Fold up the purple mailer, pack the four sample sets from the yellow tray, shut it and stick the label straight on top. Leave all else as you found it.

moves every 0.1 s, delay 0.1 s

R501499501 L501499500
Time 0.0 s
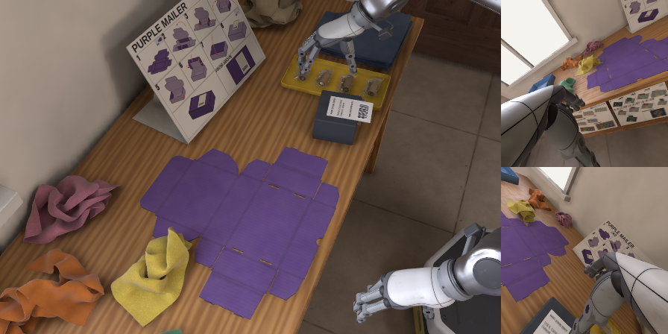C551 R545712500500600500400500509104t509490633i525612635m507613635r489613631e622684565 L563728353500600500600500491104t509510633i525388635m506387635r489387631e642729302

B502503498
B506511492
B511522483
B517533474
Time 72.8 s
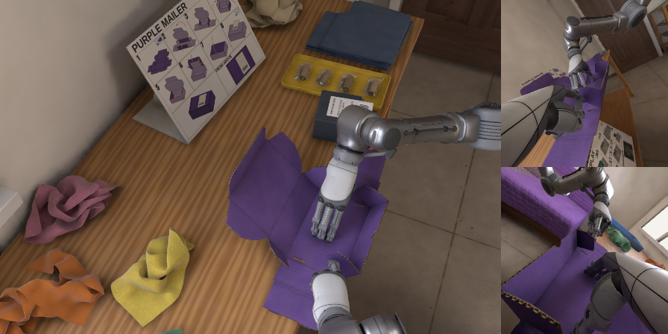C551 R547761425497600498455497411104t509488632i525613635m506613635r489613632e640729467 L537759374498594534506534406000t527415602i532381631m505457571r489459563e588756272

L496499470501497500500
L502498463501491500500
L509498463502485500500i499500500
L513500466502482501500e537518475
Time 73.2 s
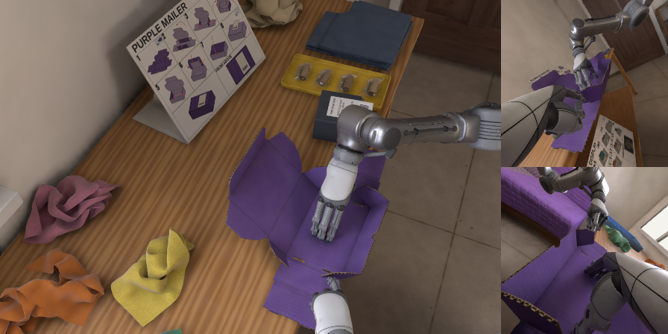C551 R547761425497600497455496411104t509488632i525613635m507613635r489613632e640729467 L537758362495594535513535407000t527415602i532382631m505457571r489459563e592756264

L514504470502481501500e541522482
L514510477502481501500e543525491
L515515483502481501500
L516519488502480501500
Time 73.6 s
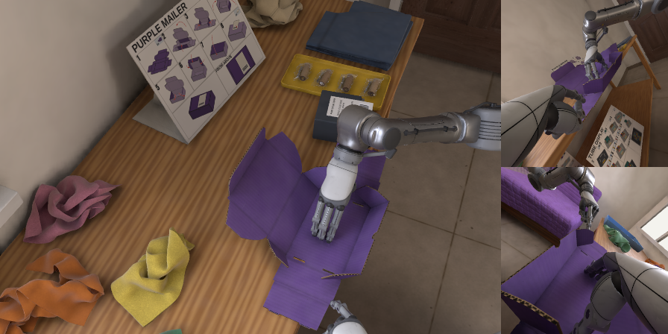C551 R547761425497600497455496411104t509488632i525613635m507613635r489613632e640729467 L542760350484592536536539415000t527415602i531382631m505457571r489459563e608764256

Rm498502501 L515521491502482501500
L512524494502485501500
L507527497501490501500
L503531501500495501500
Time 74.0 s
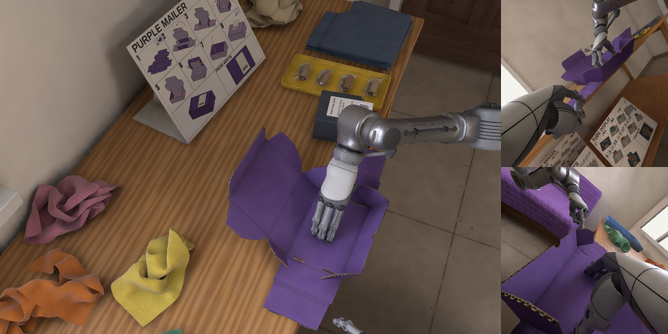C551 R547761425497600497455496411104t509488632i525613635m506613635r489613632e640729467 L547769346475591534555542428000t527415602i531382631m505457571r489459563e627775259

L498531504
L493526506
L488516508
L484508511
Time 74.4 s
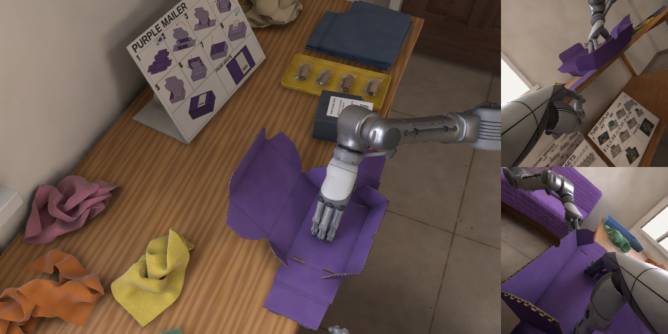C551 R547761425497600497456496411104t509488632i525613635m506613635r489613632e640729467 L546780347474591533556542429000t527415602i531382631m505457571r489459563e635779262

L481502512
L480499512
L483494510e483500514
L490484505e485498509
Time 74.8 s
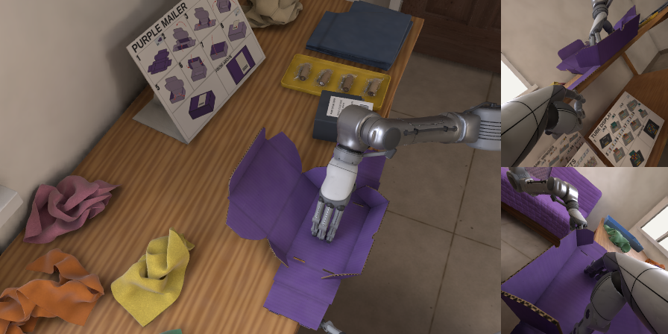C551 R547761425497600497455497411104t509488632i525613635m506613635r489613632e640729467 L538781352474591533556542429000t527415602i531382631m505457571r489459563e629778266

L495474501
L496470501i500499499
Rm499502501 L496470504499501499500
L496470506498504498500
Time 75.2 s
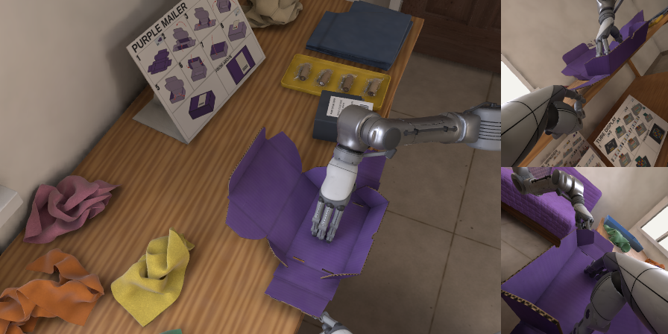C551 R547761425497600497455497411104t509488632i525613635m506613635r489613632e640729467 L536771353473591533556542429000t527415602i531383632m505457571r489459563e622777269

L496469507497507497500i500498499
Rm500502501 L496469508496511497500
L496470510495513496500
Rm500502502 L496472513494514496500i500499500
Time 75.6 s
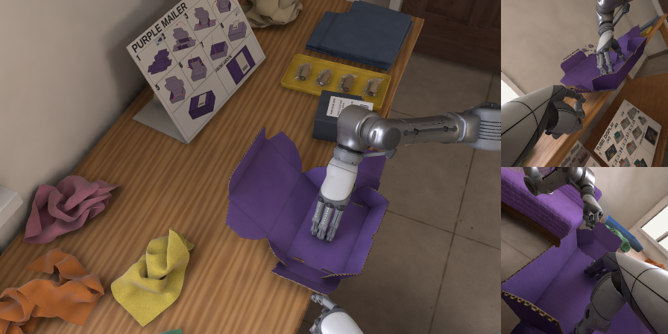C551 R547761425497600498455497411104t509488632i525613635m506613635r489613632e640729467 L535759356480593531548537421000t527415602i531381631m505457571r489459563e608770267

L496475517494514496500e458471508
L495477521494514497500e460472514
L495479523493515497500i500499500e461471518
L495482525492516497500
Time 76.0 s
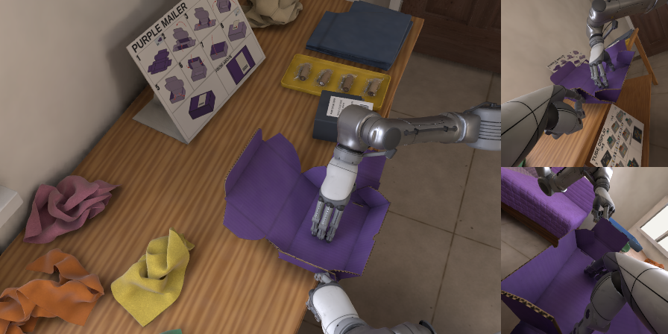C551 R547761425497600497455496411104t509488632i525613635m506613636r489613632e640729467 L534749363490596525533527410000t527415602i531382631m505457571r489459563e591758269

L497484525492516497500
L500486525493514498500
L502487524493511499500i501497498
Rm500502501 L503488523493508499500i501496498
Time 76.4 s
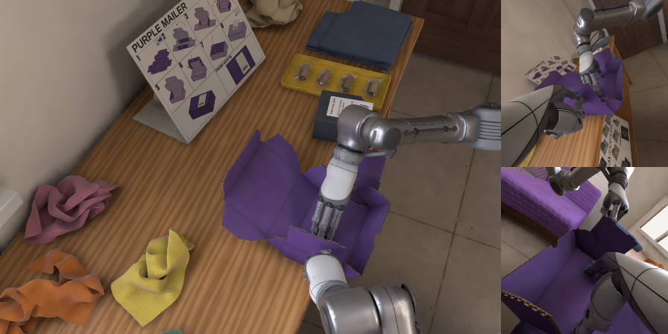C551 R547761425497600497455496411104t509488632i525613635m506613636r489613632e640729467 L533743372497599515514516402000t527415602i530383632m505457571r489459563e577746278

L505492521494506499500
L507499520497504499500
L507506518i502495498
Rm499502500 L507512515
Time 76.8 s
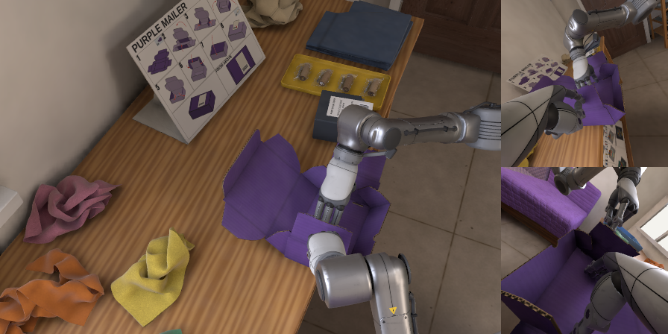C551 R547761425497600497455496411104t509488632i525613635m507613636r489613632e640729467 L536741380499600508506508401000t527415602i530382631m505457571r489459563e571739287

hold
L497496495
L490483481
L485477470
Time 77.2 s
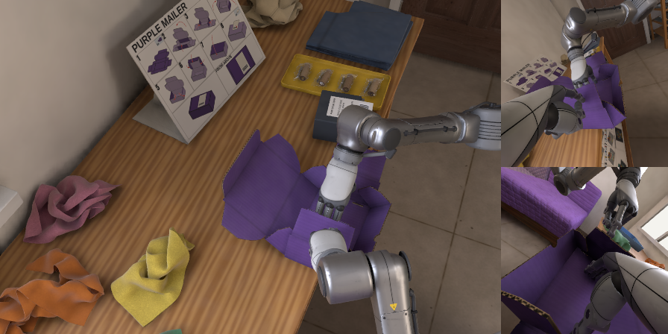C551 R547761425497600498455497411104t509488632i525613635m506613635r489613632e640729467 L536741381499600509506509401000t527415602i531380630m505457571r489459563e572741288

L483477464i501499500
Rm500501502 L482477461
L482477460i501501500e497484479
L482479458i500501500e498485479
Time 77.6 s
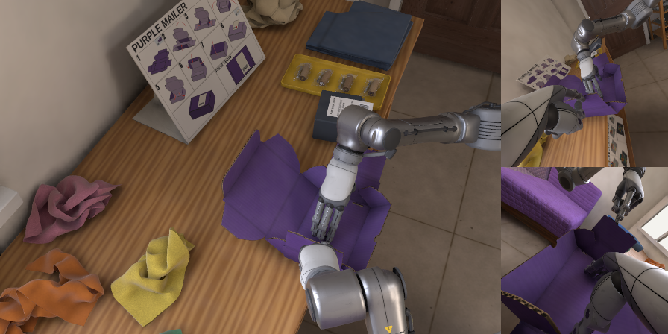C551 R547761425497600498455497411104t509488632i525613635m506613635r489613632e640729467 L529732366499600509506509401000t527415602i532379630m505457571r489459563e570734280

L485484464i499502501e499488482
L492492479
hold
hold
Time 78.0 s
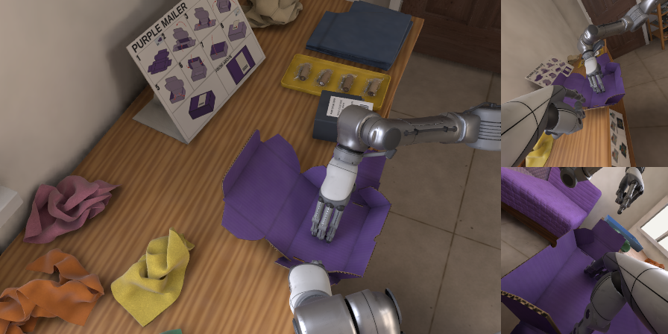C551 R547761425497600498455497411104t509488632i525613635m506613635r489613632e640729467 L524726354499600509506509401000t527415602i532381631m505457571r489459563e569730272

hold
R502504499502501497500 L497500500502494493500
R503495497503503496500 L494501498505487486500
R507490493508509492500 L493501497506483483500
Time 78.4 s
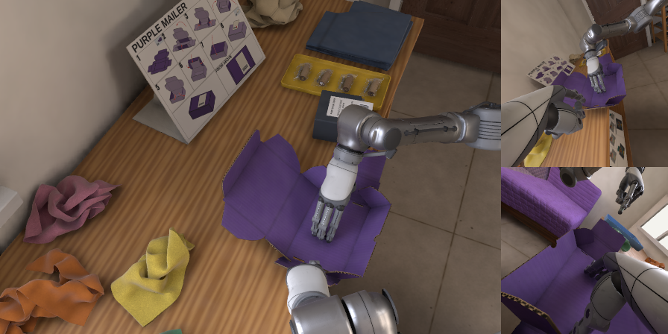C551 R547760425499600498454498411104t509492633i525613635m506613636r489613632e640729467 L524726354505599511512510401000t527415602i531381631m505457571r489459563e569730272

R511488490513515489500t500499500 L495500496507483483500
R514487489516518487500t500497500 L496499496507483483500
R514488489516519487500m500499499 L495501496507483483500
R513489490515519487500 L495502497506483483500
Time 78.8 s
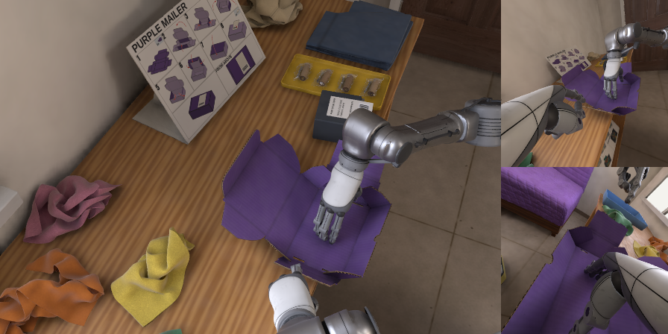C551 R552756422515598514438521424104t509491633i525613635m506614636r489613632e637725467 L521727353526594524538513408000t527415602i531381631m505457571r489459563e571732271

R512491490515519487500m500499499 L495502497507484482500
R510492491511521490500 L495502497507484482500
R508494491508523493500 L496502497507483483500
R505497492504525496500 L496501497506483483500
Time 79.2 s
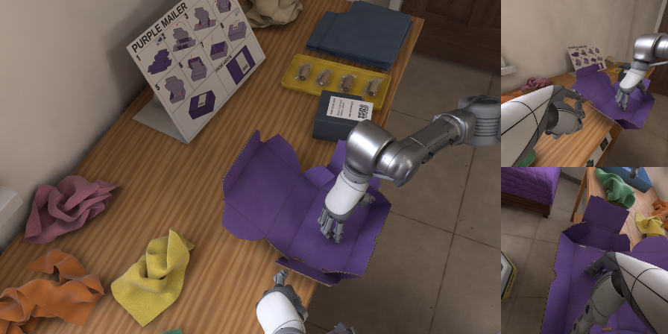C551 R557753418536590523425543450104t509490633i525613635m506613635r489613632e630719462 L519727352541582540561508421000t527415602i531381631m505457571r489459563e573736271

R503498493501527498500 L497502497506484484500
R502500493500527499500e499503496 L498501499504490490500
R502500493500527500500e498495500
R502499493500527500500e498493501
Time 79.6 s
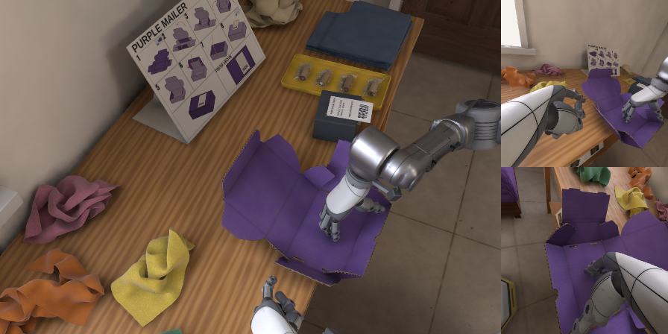C551 R558752414546588509413547482104t509490633i525613635m506613635r489613632e629719460 L518727352547571553575500434000t527415602i531381631m505457571r489459563e576740269

R503499494500527500500e499493502 L502500500
R504500494500526500500e499494502
R503501494501524502500e500498501
R503502494502519507500
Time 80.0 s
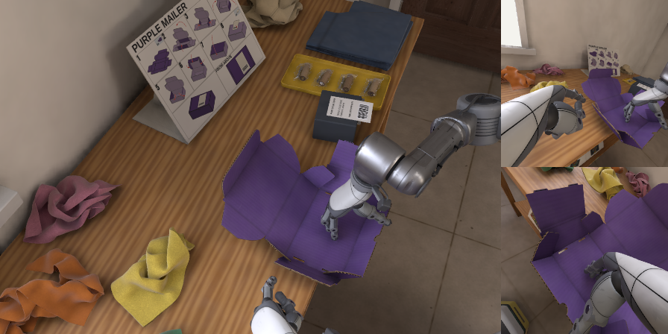C551 R558752411546589492413546516104t509490633i525613635m506613635r489613632e629716461 L518728352547571553575500434000t527415602i531381631m505457571r489459563e577740269

R504504495503513511500
R505506495504509513500
R504506495505508513500
R504506495505509513500
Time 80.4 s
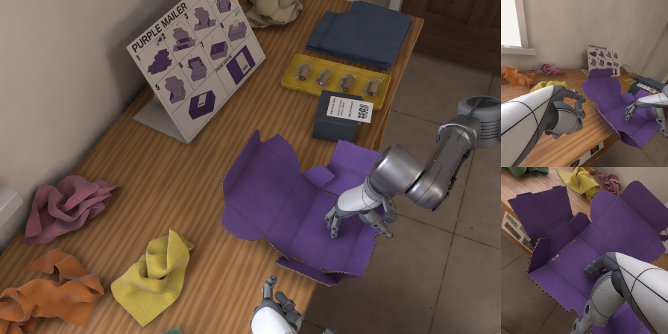C551 R559754408530595489412532534104t509490633i525613635m506613635r489614632e631720463 L518728352547571553575500434000t527415602i531381631m505457571r489459563e576740269

R504506495504509512500
R503504497502505507500
R502502499501502503500
hold
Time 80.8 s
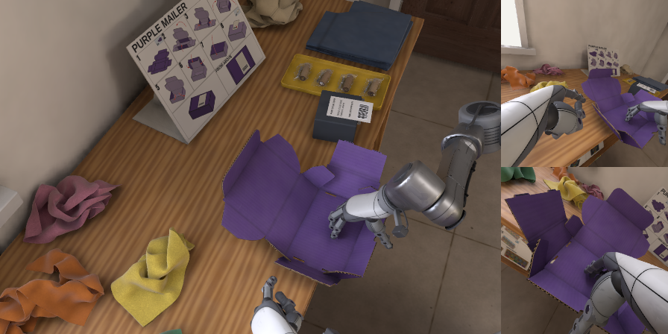C551 R559757407516598492412518544104t509490633i525613635m506613635r489614632e633724463 L518728352547571553575500434000t527415602i531381631m505457571r489459563e576740269

hold
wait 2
R502498500 L502498500
R503497500 L503497500
hold
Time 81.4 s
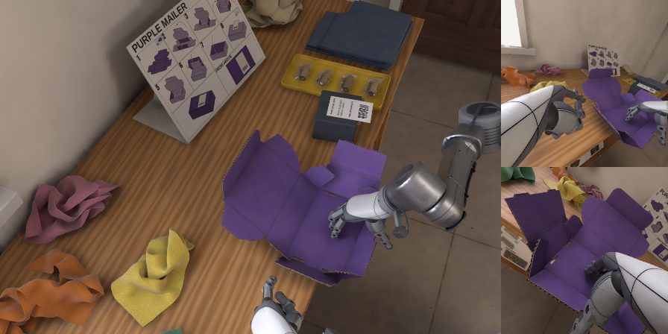C551 R559757407516598492412517544104t509490633i525613635m506613635r489613632e634725463 L518728352547571553575500434000t527415602i531381631m505457571r489459563e576740269

hold
L502499501
hold
Lt500500501
Lt497510512i498501501m500501506r500501502
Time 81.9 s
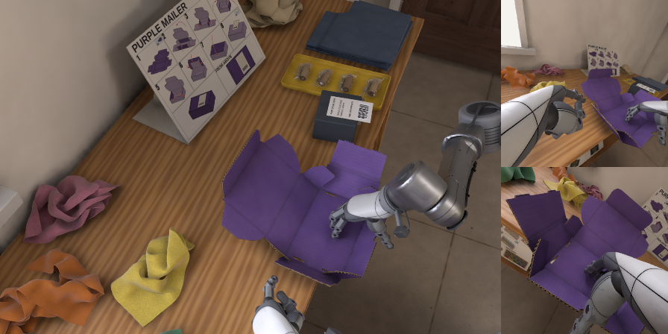C551 R559756407516598492412517544104t509490633i525613635m506613635r489613632e634725463 L519727352547571553575500434000t527415602i531381631m505457571r489459563e577740269

Lt492534528i496504502m500498527r500505517
Lt487563532i495506503m500471555r499484554
Lt486577519i496505503m501438555r499448564
Lt490556504m501443532r500430542
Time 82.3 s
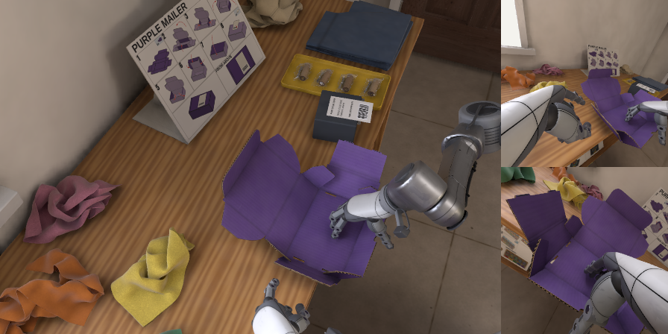C551 R559756407516598492412517544104t509490633i525613635m506613635r489613632e634724463 L519727352547571553575500434033t516463635i527386634m505443618r488456606e577740269

Lt495533496m501466507r501449512
Lm501483500
Lr500489499
hold
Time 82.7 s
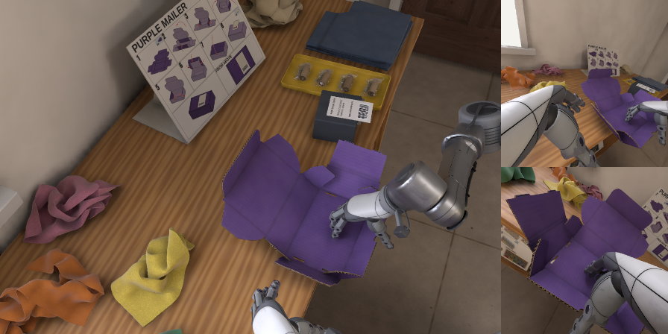C551 R559756407516598492412517544104t509490633i525613635m506613635r489613632e634725463 L519727352547571553575500434104t509509633i525388635m507390636r489392632e577740269

hold
B502500500
B504500500
B504500499
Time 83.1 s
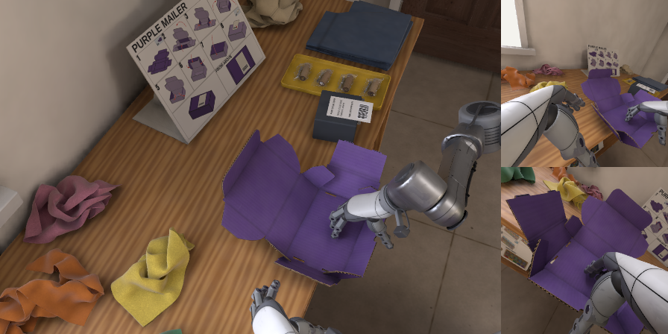C551 R559756407515598492412517544104t509490633i525613635m506613635r489613632e633725463 L518727352547571553575500434104t509510633i525388635m507388636r489387632e576740269

hold
hold
R502498500 B501500500
hold
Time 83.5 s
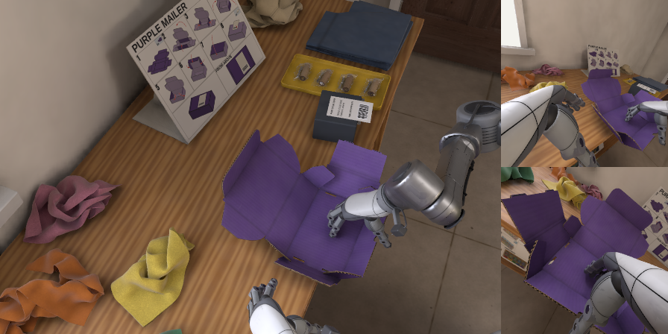C551 R558756408516598492412518545104t509490633i525613635m506613635r489614632e633725463 L517727353547571553575500433104t509510633i525388635m507388636r489387632e575740270

B502500500
hold
B502500500
B503500500
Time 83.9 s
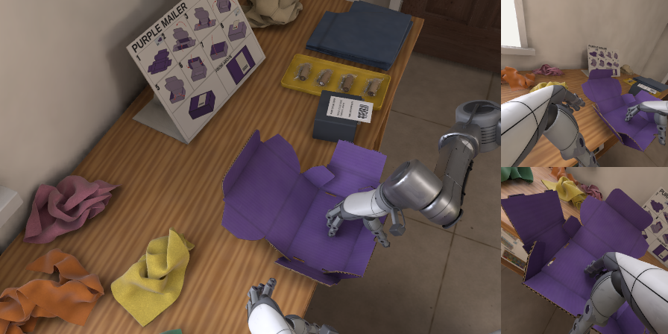C551 R558756408516598492412518545104t509490633i525613635m506613635r489613632e632724464 L517727353547571553575500433104t509510633i525388635m507388636r489387632e575740270

B504500500
B503500499
B503500499
B504500499
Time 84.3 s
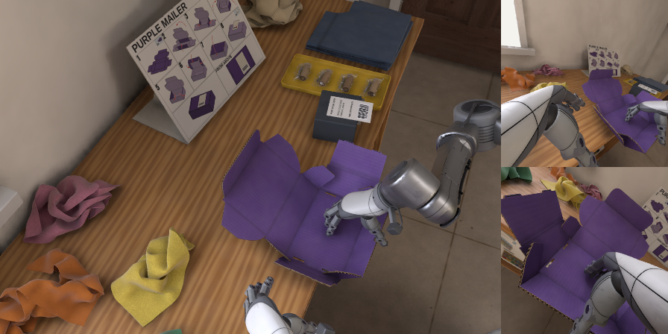C551 R556756409516598492412518545104t509490633i525613635m506613635r489614632e631724464 L516727354547571553574500433104t509510633i525388635m507388636r489387632e574740271

B505500500
B505500500
B505500499
B505500499
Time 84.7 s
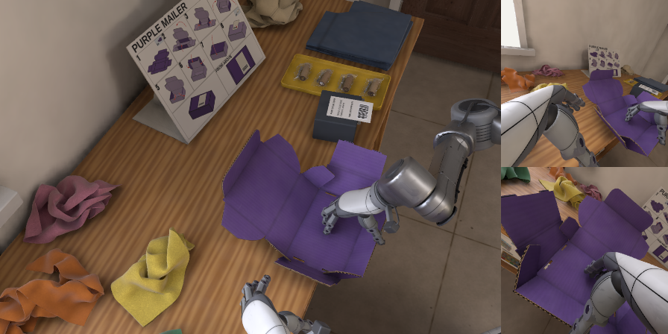C551 R555756410516598492412518545104t509490633i525613635m506613635r489613632e630724465 L514727355547571552574500433104t509510633i525388635m507388636r489387632e572740272

B505500499
B505500499
B505500499
B505500500
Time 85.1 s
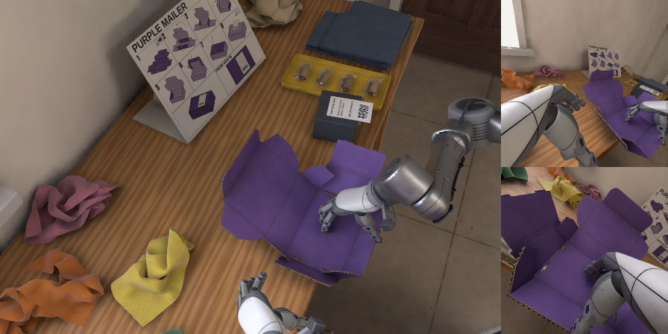C551 R553756411515598492412517545104t509490633i525613635m506613635r489613632e628724466 L512727357547571552574500433104t509510633i525388635m507388636r489387632e570740273

B506500500
B506500499
B506500499
B506500499
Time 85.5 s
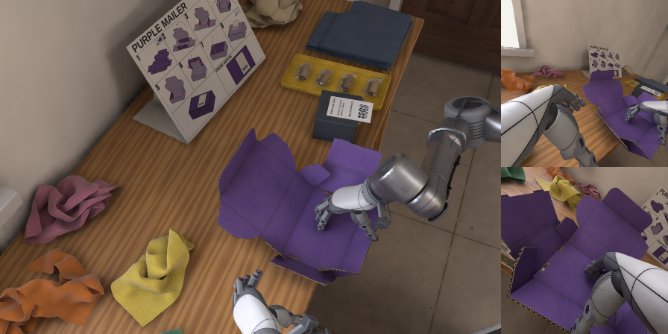C551 R551756412516598492413517545104t509490633i525613635m506613635r489614632e626724467 L510727358547571552574500433104t509510633i525388635m507388636r489387632e568740274

B506500499
B506500499
B505500499
B505500499
